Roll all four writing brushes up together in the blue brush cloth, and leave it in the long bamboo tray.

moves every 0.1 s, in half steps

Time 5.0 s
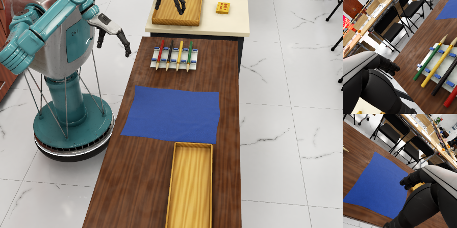C543 R445689536500600500593500463096t515488623i521606624m504606625e372673501 L493705636500600500407500537096t515512623i521394624m504394625e474681715

hold
B500498501
B501493503
B502487505
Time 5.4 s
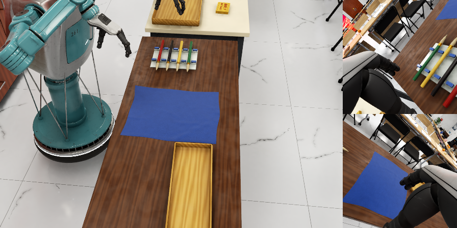C543 R445689535500600500593500463096t515488623i521606624m504606625e373673500 L492705635500600500407500537096t515512623i521394624m504394625e473681714

B503480508
B504473511
B505467513
B505461515
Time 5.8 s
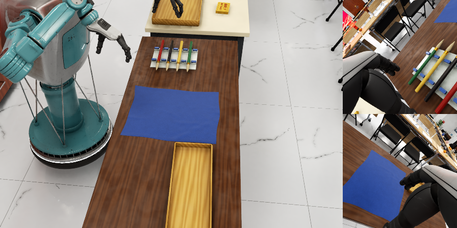C543 R446689527500600500594500466096t515488623i521606624m504606625e375673490 L490705629500600500406500534096t515512623i521394624m504394625e468681707

B506456518
B507451520
B508446522
B509442524
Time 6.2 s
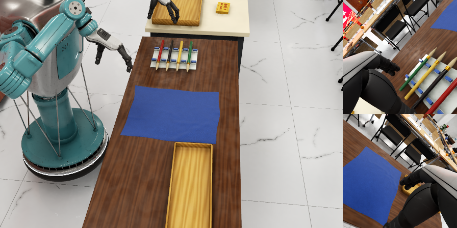C543 R448689510500600500596500473096t515488623i521606624m504606625e379673470 L485705615500600500404500527096t515512623i521394624m504394625e459681693

B510438525
B510435526
B510433527
B511431528
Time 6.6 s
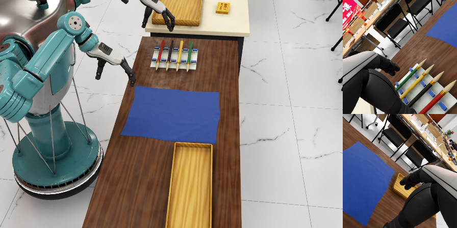C543 R452689490500600500598500480096t515488623i521606624m504606625e386673445 L481705597500600500402500519096t515512623i521394624m504394625e449681673

B511429529
B511429529
B511429529
B511429528
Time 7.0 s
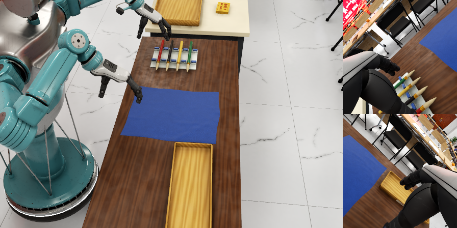C543 R458689471500600500599500488096t515488623i521606624m504606625e397673418 L478705580500600500401500512096t515512623i521394624m504394625e439681651

B511430528
B511432527
B510435526
B509438525
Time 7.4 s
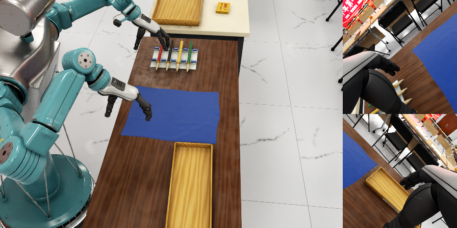C543 R465689450500600500600500496096t515488623i521606624m504606625e409673393 L476705561500600500400500503096t515512623i521394624m504394625e432681629

B509442524
B508446523
B508450520
B507455518
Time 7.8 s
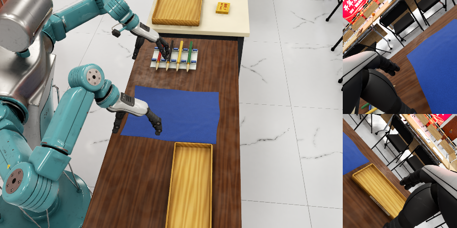C543 R474689433500600500600500504096t515488623i521606624m504606625e421673374 L476705544500600500400500496096t515512623i521394624m504394625e427681610

B506460516
B504466514
B503473511
B503479508
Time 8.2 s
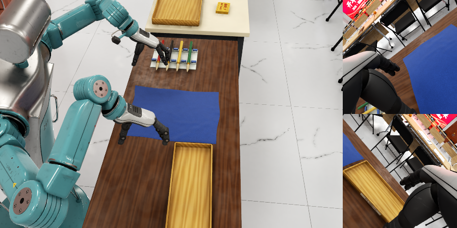C543 R478689425500600500600500508096t515488623i521606624m504606625e428673362 L477705536500600500400500492096t515512623i521394624m504394625e425681598

B502485506
B501492504
hold
hold
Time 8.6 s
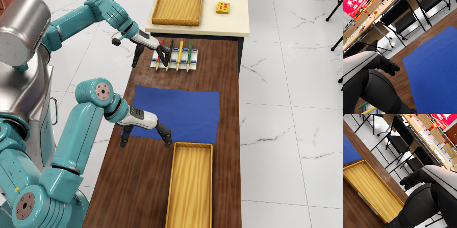C543 R480689423500600500600500509096t515488623i521606624m504606625e431673359 L477705534500600500400500491096t515512623i521394624m504394625e424681595

hold
hold
R503502503t500502501i500498501m500498500 L504502507t500498501i500502501m500502500
R508506508t500507501i500493501m500492500 L512504519500502500500t500493501i500507501m500508500
R514510512500502500500t500511501i500489501m500488500 L520508534t500489501i500511501m500512500
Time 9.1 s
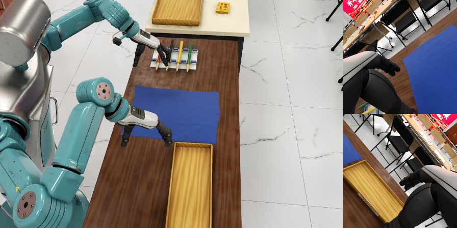C543 R480690424500600500600500509096t515491624i521603625m504604625e431673360 L478706536500600500400500491096t515509624i521397625m504396625e423682596

R517512515t500512501i500487500m500488500 L526512544500504500500t500488500i500513500m500512500
R520516517500502500500t500512500i500489500m500488500 L534516556500506500500t500488500i500511500m500512500
R523520522500502500500t500512500i500489500m500488500 L538518565500506500500t500488500i500511500m500512500
R529520524t500511500i500488500m500488500 L542518570500506500500t500486500i500512500m500512500
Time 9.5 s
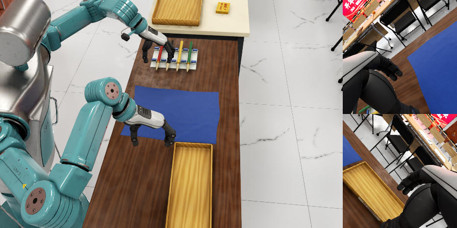C543 R484693427500600500600500507067t515506625i521587626m504588625e435673362 L484709547499600500400499495067t515494624i521413625m504412625e418685600

R531520526500502500500t500512500i500489500m500488500 L542518572500506498500t500487500i500512500m500512500
R531522526500504500500t500511500i500488500m500488500 L544518573500506498500t500489500i500512500m500512500
R529522526t500510500i500495500m500490500 L544520573500506500500t500490500i500512500m500512500
R529522526500504500500t500508500i500494500m500495500 L544518573500506500500t500491500i500505500m500505500
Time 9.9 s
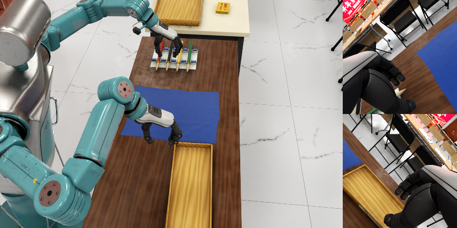C543 R490697432500600500600500505043t515517625i521575626m504575625e440674367 L492712560500600500400500499041t515482624i521426626m504425625e414687603

R529522524t500503500m500497500 L542518570500506498500t500498500i500504500m500505500
R531522526500502498500t500499500i500498500 L542518570500506498500t500497500i500502500e498500501
R531522526500502498500t500506499i500495499m500497499 L544520573500506500500t500498499i500504499
R529522526500504500500t500502500i500499500m500499500 L544518573500506500500t501488498i500509498m500504499
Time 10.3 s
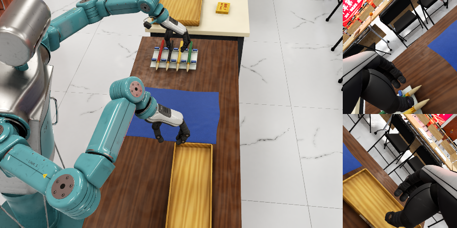C543 R497702438500600500600500503033t515522625i521570625m504570625e445676372 L502716577499600499400499504028t515475624i521432625m504432625e413688603

R529522526500504500500t500501500 L544520571500506498500t500499500i500502500m500501500
R531522526 L542520570502506499500t500493499i500504499m500503499
R529522526500502500500 L540520570t499505501i500495501m500498500
R527520523 L538522563500504500500
